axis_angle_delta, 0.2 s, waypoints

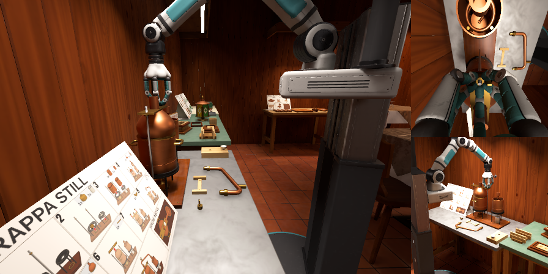R 636 166 363, 0 0 -100, -83 56 0, 13, tips 0 -18 147, 18 -5 147, 8 11 146, -7 10 144, -12 -3 146. Base. Camera 189 844 425, 33 -91 -26, -94 -34 -2

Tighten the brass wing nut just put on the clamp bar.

position: 0.0 0.1 0.0; rotation: -0.02 0.02 -1.00 3.5; gripper: 1.3; thumb: 0.0 2.9 -2.0; index: -3.9 1.1 -3.0; middle: -1.9 -2.8 -2.7; ring: 1.8 -2.6 -2.6; little: 3.3 1.0 -2.9
base: 0.0 0.0 0.0
